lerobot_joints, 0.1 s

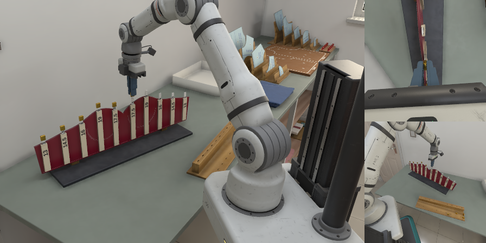R joints 67 39 81 0 60 -95, 301 -574 241, 0 -1 -100, -47 88 -1, 6. Torso joints 532. Base. Camera 461 682 768, -25 -85 -46, -97 26 4
{"j1.pos": 67.2, "j2.pos": 38.6, "j3.pos": 80.6, "j4.pos": 0.0, "j5.pos": 60.4, "j6.pos": -95.1, "grip.pos": 6, "t1.pos": 531.9, "forward.pos": 0.0, "left.pos": 0.0, "turn_left.pos": 0.0}

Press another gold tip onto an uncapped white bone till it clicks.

{"j1.pos": 67.2, "j2.pos": 39.2, "j3.pos": 81.1, "j4.pos": 0.1, "j5.pos": 59.1, "j6.pos": -95.1, "grip.pos": 0, "t1.pos": 531.9, "forward.pos": 0.1, "left.pos": 0.0, "turn_left.pos": 0.0}
